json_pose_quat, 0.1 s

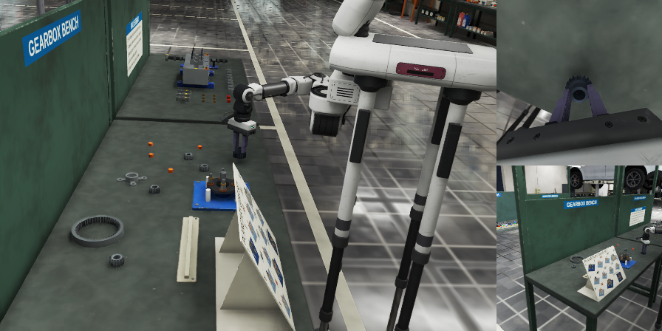R 569 -81 57, 0 0 -100, 91 -42 0, 31. Base. Camera 88 1651 786, 23 -89 -41, -96 -28 7
{"arm": {"position": [0.569, -0.081, 0.057], "rotation": [0.001, -0.844, -0.537, -0.002], "gripper": 0.031}, "base": [0.000, 0.000, 0.000]}

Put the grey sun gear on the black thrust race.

{"arm": {"position": [0.566, -0.063, 0.109], "rotation": [0.000, -0.846, -0.533, -0.002], "gripper": 0.023}}
